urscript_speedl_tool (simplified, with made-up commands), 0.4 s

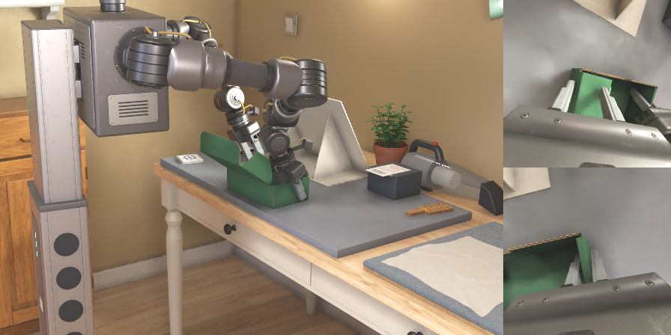R 146 686 1977, 37 88 29, 62 0 -79, 15. L 24 630 2127, 41 91 -3, 59 -29 -75, 47. Base. Camera 733, 0 29 96, 100 -1 0

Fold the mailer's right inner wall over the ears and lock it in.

right: speedl(in_tool([0.000, 0.000, 0.000, 0.00, 0.00, 0.00]), a=5)
right: rq_move(221)
left: speedl(in_tool([-0.014, -0.015, 0.051, 0.48, 0.40, 0.22]), a=5)
left: rq_move(177)
set_base([0.000, 0.000, 0.000])
